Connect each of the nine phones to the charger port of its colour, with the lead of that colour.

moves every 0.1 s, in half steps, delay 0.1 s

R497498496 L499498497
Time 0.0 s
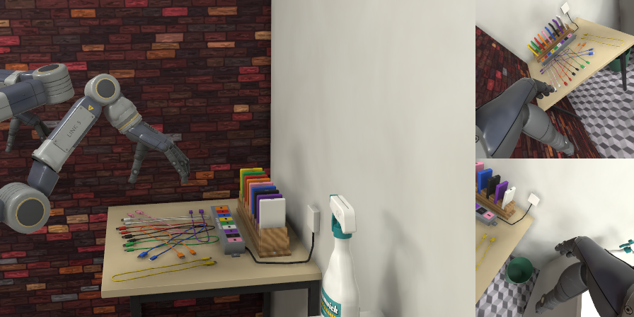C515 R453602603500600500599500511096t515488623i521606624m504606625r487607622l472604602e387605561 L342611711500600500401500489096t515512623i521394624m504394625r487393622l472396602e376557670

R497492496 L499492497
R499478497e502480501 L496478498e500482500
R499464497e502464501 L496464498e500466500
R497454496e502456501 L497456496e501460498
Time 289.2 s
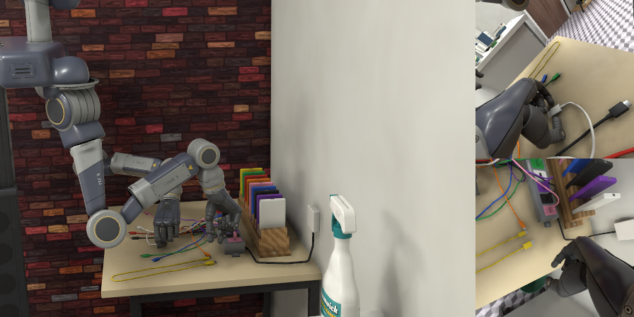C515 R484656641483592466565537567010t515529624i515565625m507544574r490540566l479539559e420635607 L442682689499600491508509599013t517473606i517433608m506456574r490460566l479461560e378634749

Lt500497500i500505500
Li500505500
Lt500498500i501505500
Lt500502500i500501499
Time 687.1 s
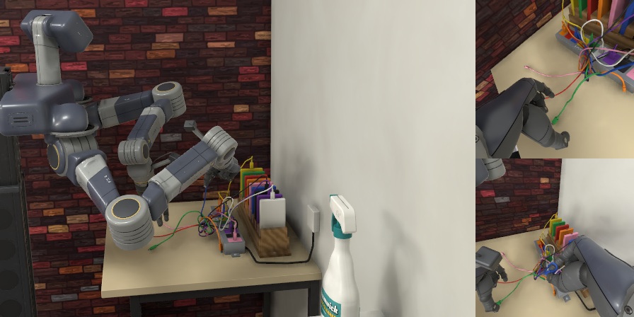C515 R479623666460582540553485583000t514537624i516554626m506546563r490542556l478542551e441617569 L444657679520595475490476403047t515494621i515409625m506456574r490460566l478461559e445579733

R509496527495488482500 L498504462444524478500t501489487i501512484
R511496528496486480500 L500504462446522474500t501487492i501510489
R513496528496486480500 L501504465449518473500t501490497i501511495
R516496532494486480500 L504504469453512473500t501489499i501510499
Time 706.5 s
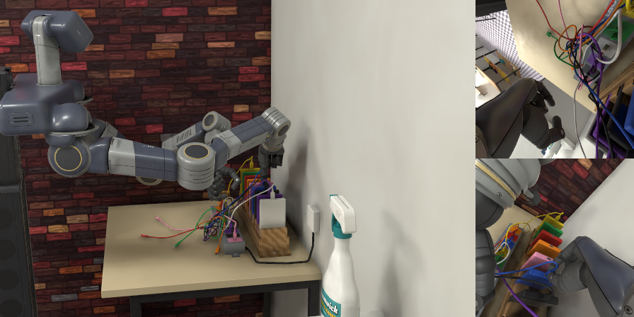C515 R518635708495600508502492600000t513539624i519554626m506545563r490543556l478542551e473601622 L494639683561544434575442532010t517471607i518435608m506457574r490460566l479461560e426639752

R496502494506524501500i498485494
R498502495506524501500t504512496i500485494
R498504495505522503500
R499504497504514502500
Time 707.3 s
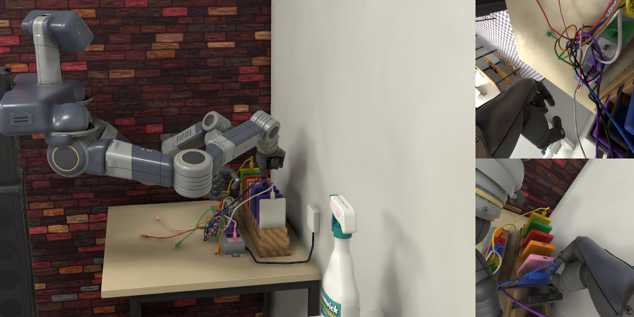C515 R518635708496599514525487596000t512538624i518553626m506545563r490543556l478542551e471603614 L494639683561544434575442532010t517471607i518435608m506457574r490460566l479461560e426639752

R498500499
R498498499
hold
R498496499
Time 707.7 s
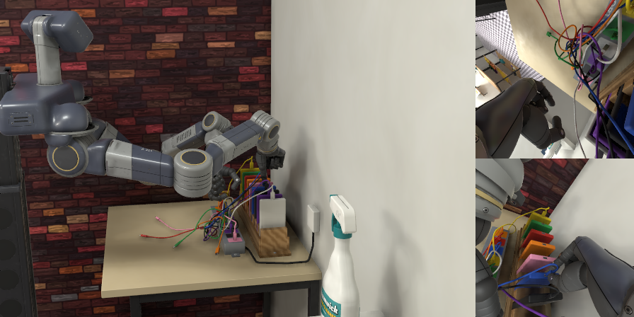C515 R518635708496599514525488596000t512538624i516553626m506545563r490543556l478542551e471603614 L494639683561544434575442532010t517471607i518435608m506457574r490460566l479461560e426639752

hold
R497494501
hold
R497496501
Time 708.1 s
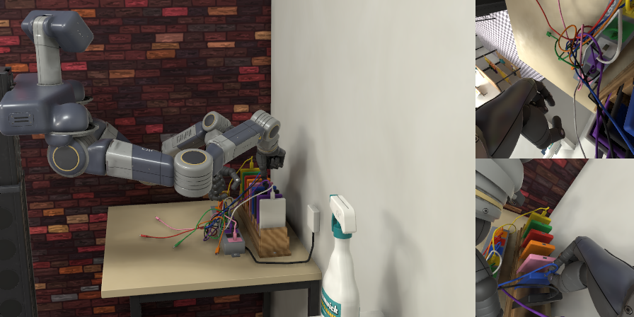C515 R518635708496599514525488596000t512538624i516553626m506545563r490543556l478542551e471603614 L494639683561544434575442532010t517471607i518435608m506457574r490460566l479461560e426639752

hold
hold
R497500501498498499500
R496500500498494499500
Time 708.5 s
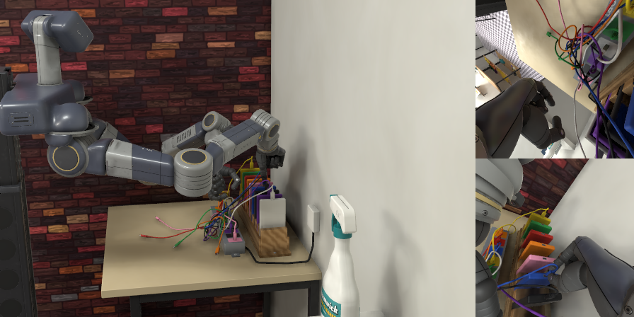C515 R518634708496599514525488596000t512538624i516553626m506545563r490543556l478542551e471602614 L494639683561544434575442532010t517471607i518435608m506457574r490460566l479461560e426639752

R496502500500494500500
hold
R498504499500500504500
R501504498500504504500
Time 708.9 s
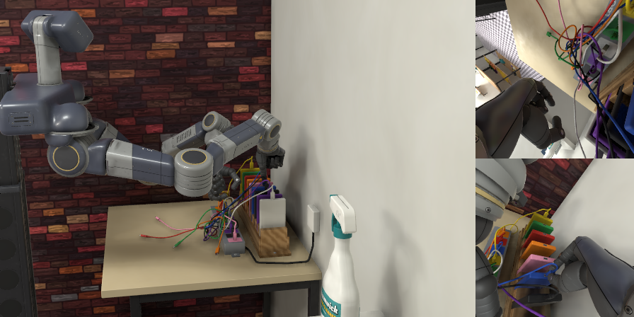C515 R518634708496599513522488597000t512538624i516553626m506545563r490543556l478542551e472603615 L494639683561544434575442532010t517471607i518435608m506457574r490460566l479461560e426639752

R498504499499504497500e500494496
R496506498500502491500
R496506498499502497500
R501506498498504508500
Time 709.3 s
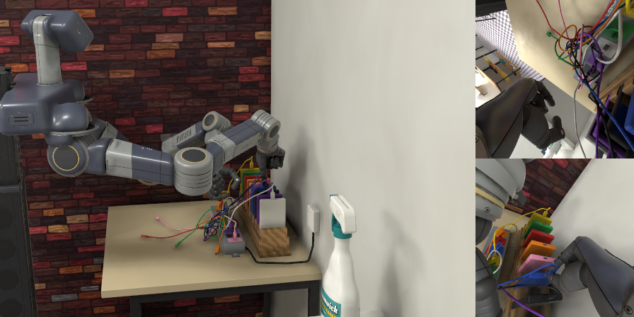C515 R518635708497599513523488596000t512538624i516553626m506545563r490543556l478542551e471602614 L494639683561544434575442532010t517471607i518435608m506457574r490460566l479461560e426638752

R500506500499502506500
R497508501501502498500
R496508498500500496500
hold
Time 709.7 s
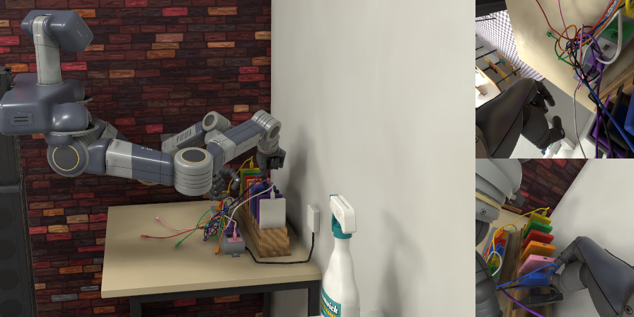C515 R518635708495599514526488596000t512538624i516553626m506545563r490543556l478542551e471602614 L494639683561544434575442532010t517471607i518435608m506457574r490460566l479461560e426638752

hold
hold
R498508499498498504500
R498508499498496504500t504514496i502485494
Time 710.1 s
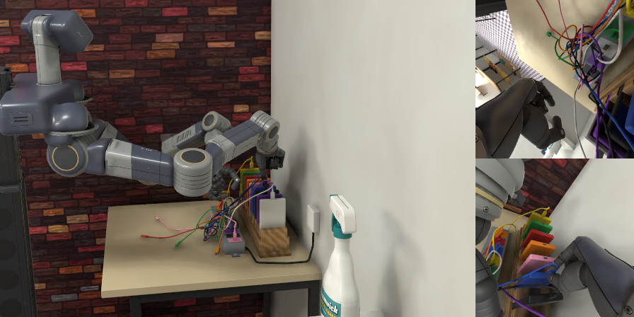C515 R518635708496599514525488596000t512538624i516553626m506545563r490543556l478542551e471602614 L494639683561544434575442532010t517471607i518435608m506457574r490460566l479461560e426638752

R498510499499496497500
R496510498499498493500
R497510496498498499500
R501510498499498506500
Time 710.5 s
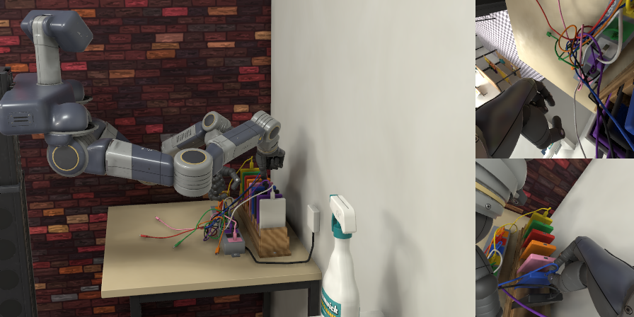C515 R518635708497599514523487597000t512538624i516553626m506545563r490543556l478542551e471603614 L494639683561544434575442532010t517471607i518435608m506457574r490460566l479461560e426638752

R500512500498498504500
R497512501498498499500
R496510498
hold
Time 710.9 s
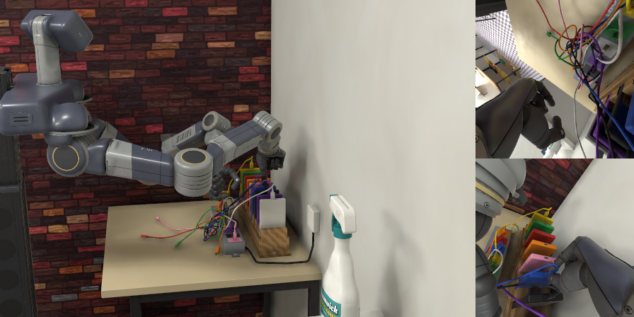C515 R518635708495599513521488597000t512538624i516553626m506545563r490543556l478542551e472603615 L494639683561544434575442532010t517471607i518435608m506457574r490460566l479461560e426638752

hold
hold
R498510499498498499500t505517494i503484494
R497510501498496499500i503483493
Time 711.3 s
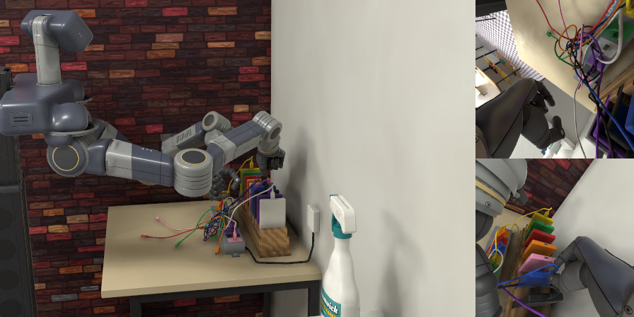C515 R518635708496599514521488597000t512538624i516553626m506545563r490543556l478542551e471603615 L494639683561544434575442532010t517471607i518435608m506457574r490460566l479461560e426638752

R499512502499496502500
R500512500498498504500t505517494
R498512499500498500500
R496512500500496496500
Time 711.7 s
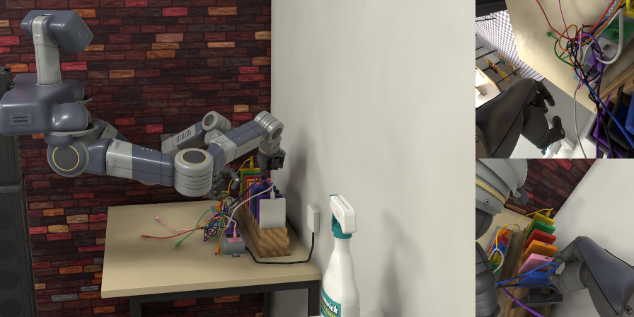C515 R518636708495599513519488597000t512539624i520552626m506545563r490543556l478542551e472603616 L494639683561544434575442532010t517471607i518435608m506457574r490460566l479461560e426638752

R496512498498498499500
R498514499497500505500
R500514500498500504500
R498514499498500499500
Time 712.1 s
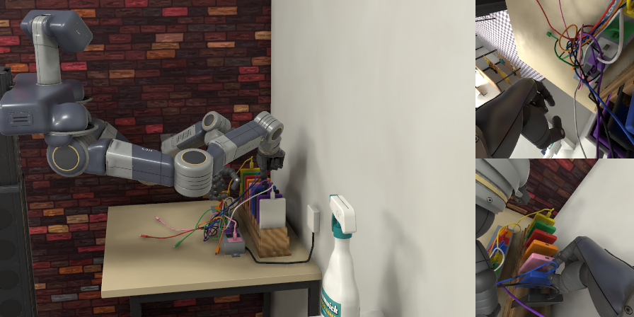C515 R518636708495599513518488598000t512539624i520553626m506545563r490543556l478542551e472603616 L494639683561544434575442532010t517471607i518435608m506457574r490460566l479461560e426638752

R496512498499500497500
Rt506516495
hold
Rt507516495
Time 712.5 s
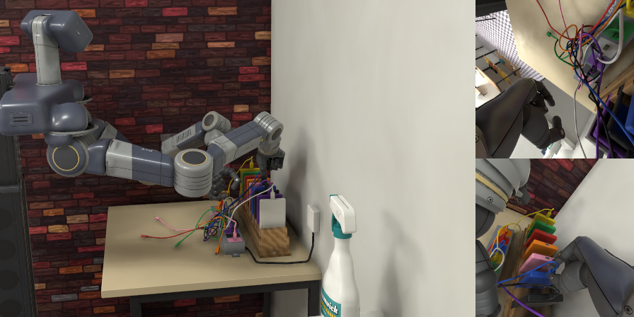C515 R518636708496599513518488598000t512539624i520553626m506545563r490543556l478542551e472603616 L494639683561544434575442532010t517471607i518435608m506457574r490460566l479461560e426638752

Rt507515495
R498510499t507514495i500484493
R498508499t507513496
R498504499i499484494
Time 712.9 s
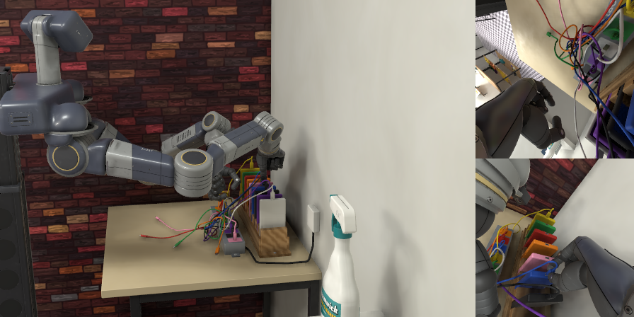C515 R518636708496599513518488598000t513540624i521553626m506545563r490543556l478542551e472603616 L494639683561544434575442532010t517471607i518435608m506457574r490460566l479461560e426638752

R498502499t506512496
Ri498484494
R498500499t503514495i500485494
hold
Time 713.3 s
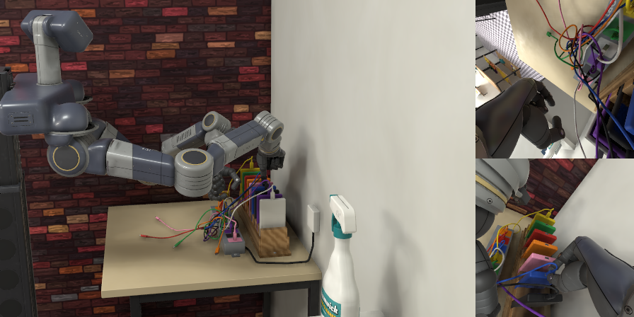C515 R518636708495599513518488598000t513537625i518552626m506545563r490543556l478542551e472603616 L494639683561544434575442532010t517471607i518435608m506457574r490460566l479461560e426638752

hold
hold
hold
Rt505513496i502488496m500499501l500500501
Rt504506498i501496498m500499505r500498504l500500503
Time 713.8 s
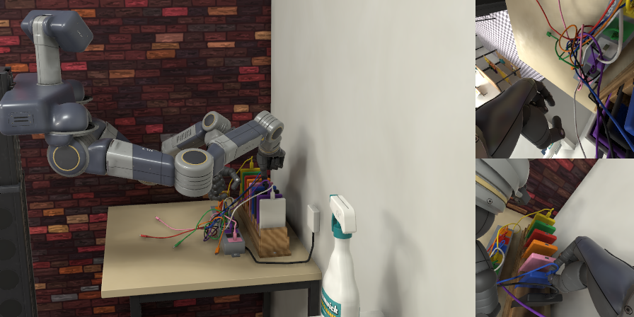C515 R518636708495599513518488598000t511537624i516552626m506545563r490543556l478542551e472603616 L494639683561544434575442532010t517471607i518435608m506457574r490460566l479461560e426638752

Rt504498500i500505500m500498508r500496506l501498506
Rt504495500i499509500m500500506r500498505l501497507
Ri499511499m500500506l500499503
Rt503497500i499509498m500500505r500500502l500500502
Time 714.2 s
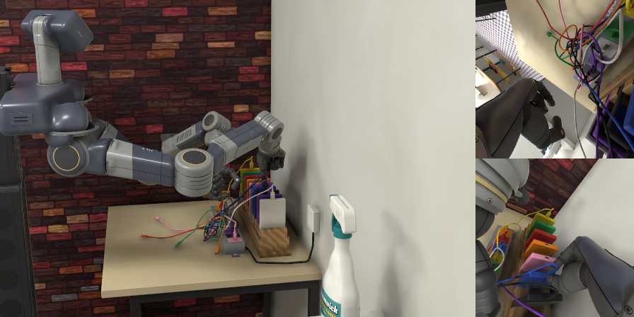C515 R518636708495599513518488598000t514534625i516555627m506544570r490540561l479540556e472603616 L494639683561544434575442532010t517471607i518435608m506457574r490460566l479461560e426638752

R496498500t501498500i499504499r500500502l500500502
Rr500500502
Ri500499501r500500502
Rr500500502l501500501
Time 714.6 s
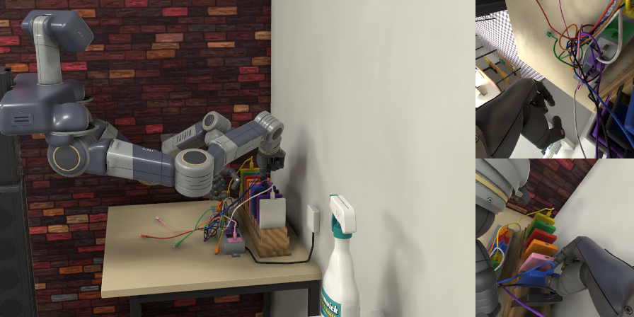C515 R518636708495599513518488598006t516532624i515562625m507544574r490540564l478539559e472603616 L494639683561544434575442532010t517471607i518435608m506457574r490460566l479461560e426638752

R497500501501494498500
R496498500500486496500
R496498500499482493500
R496498500498482490500e503494512
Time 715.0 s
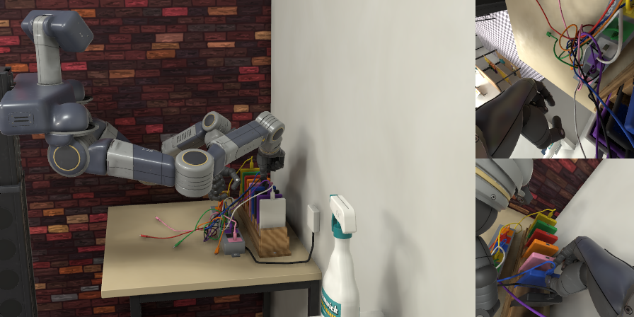C515 R518636708496599513513488598006t516532624i516562626m507544574r490540566l479539560e472603617 L494639683561544434575442532010t517471607i518435608m506457574r490460566l479461560e426638752

R496500498498480490500t499500500
R498498499500480491500
R497498501499480493500
R496498500499480493500t499500500
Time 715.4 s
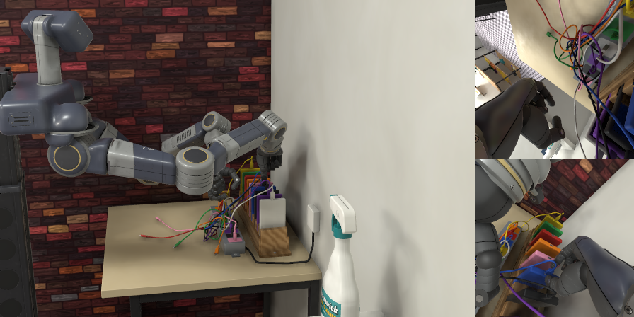C515 R518636708501599512498489599006t516532624i516562626m507544574r490540566l479539560e472603619 L494639683561544434575442532010t517471607i518435608m506457574r490460566l479461560e426639752

R496498500499480493500
R496498498500482491500
R496498500499486493500
hold
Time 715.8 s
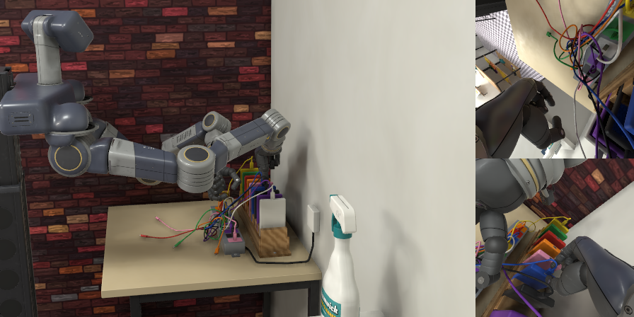C515 R518636708505599511482490598006t515532624i516562626m507544574r490540566l479539560e472602621 L494639683561544434575442532010t517471607i518435608m506457574r490460566l479461560e426638752

R497500501500498500500
R498500499
hold
R496498498499500497500
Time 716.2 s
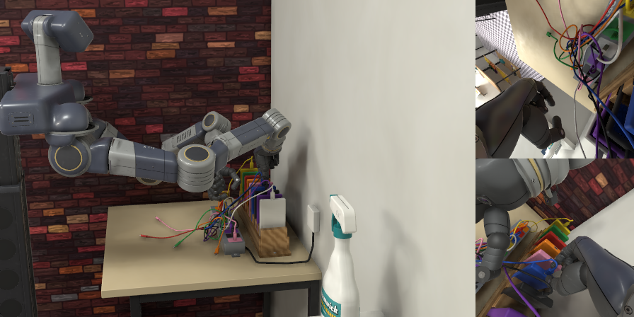C515 R518636708506599511479490597006t515532624i516562626m507544574r490540566l479539560e472602622 L494639683561544434575442532010t517471607i518435608m506457574r490460566l479461560e426638752

R494498499500500491500
R492498498499498488500e500496487
R492498498499498488500e500494487
R494496499500498491500
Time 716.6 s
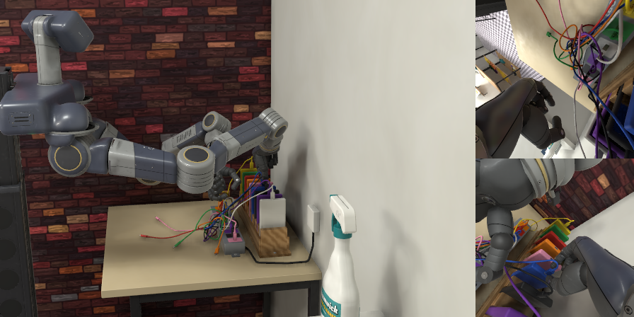C515 R517636708511599511478492597006t515532624i516562626m507544574r490540566l479539560e472602620 L494639683561544434575442532010t517471607i518435608m506457574r490460566l479461560e426639752

hold
hold
hold
Rt500505500i500494500
hold
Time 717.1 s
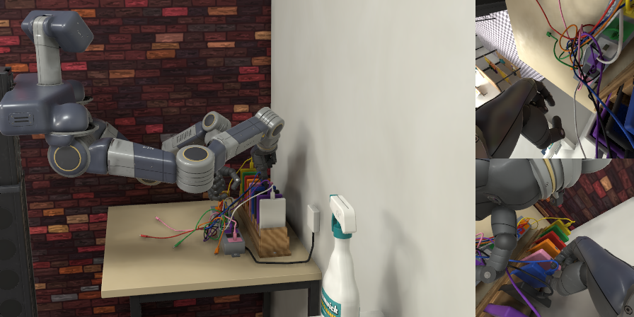C515 R517635708515598511477493597006t515532624i516562626m507544574r490540566l479539560e472602619 L494639683561544434575442532010t517471607i518435608m506457574r490460566l479461560e426639752

Ri501494500
Rt501505500i501494500
Rt500503500i501494499
Rt501503499i501495498m500500499l500500499
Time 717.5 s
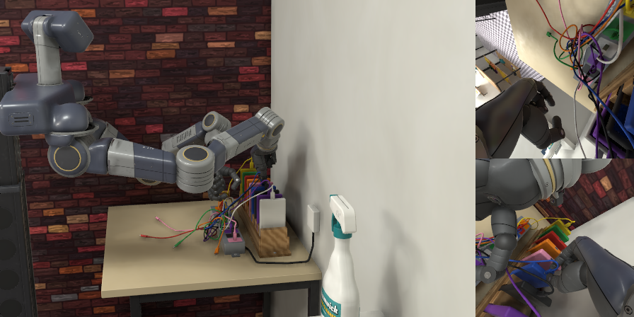C515 R517635708514598511477493597000t515536625i516556626m506544574r490540566l479539560e472602619 L494639683561544434575442532010t517471607i518435608m506457574r490460566l479461560e426639752

Rt501510497i502488496m500500497r500500498l500500498
Rt501516495i502486495r500500497l500500497
Rt501518495m500500497
Ri502487495m500500497r500500497l501500497
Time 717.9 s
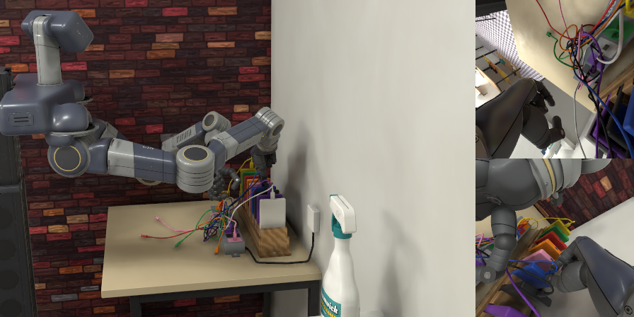C515 R517635708514598511477493597000t515535625i517551625m507544572r490540564l479539558e472602619 L494639683561544434575442532010t517471607i518435608m506457574r490460566l479461560e426639752

Rm500500497r500500497
hold
Rt501519495i502486495m500500497r500500497l500500498
hold
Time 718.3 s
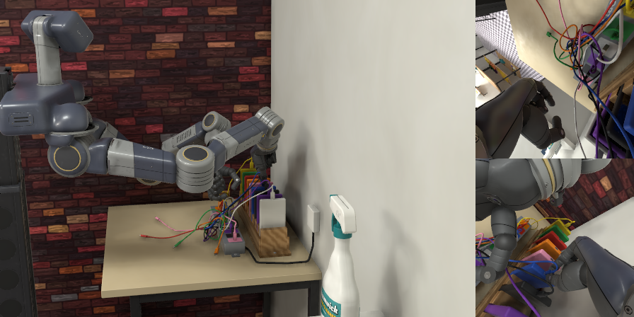C515 R517635708514598511477493597000t515536625i516552626m507544569r490540561l479539555e472602619 L494639683561544434575442532010t517471607i518435608m506457574r490460566l479461560e426639752

Ri503484494m500500497r500501497l500500498
hold
Rm500500497l500501498
hold
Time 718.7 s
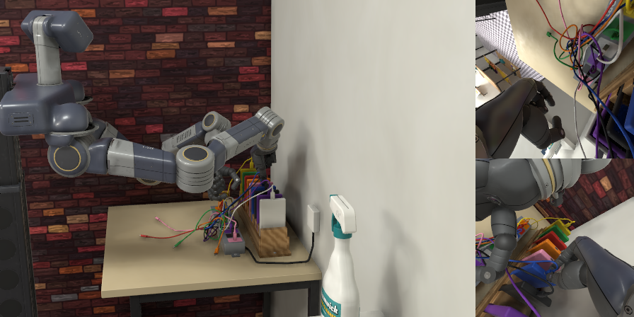C515 R517635708515598511477493597000t514538626i517553626m507544566r490541558l479540553e472602619 L494639683561544434575442532010t517471607i518435608m506457574r490460566l479461560e426639752

Rm500501498r499501499
R500500500501500503500
R502500501501500507500r500501499l500501499
R502502501501500512500
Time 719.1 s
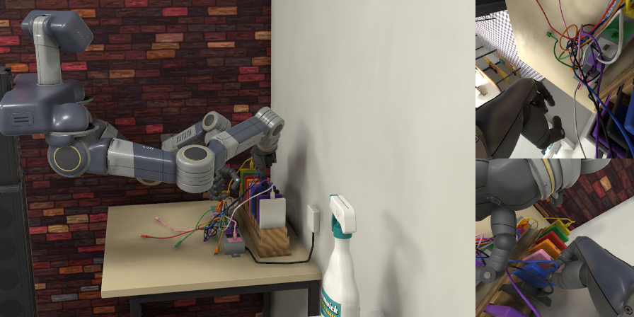C515 R517635708514598511477492597000t515538626i517554626m507545563r490541557l478540552e472602619 L494639683561544434575442532010t517471607i518435608m506457574r490460566l479461560e426639752

R504502502502502514500
R504502502502500514500r500502499
R503502504503500512500
R503502504502500510500
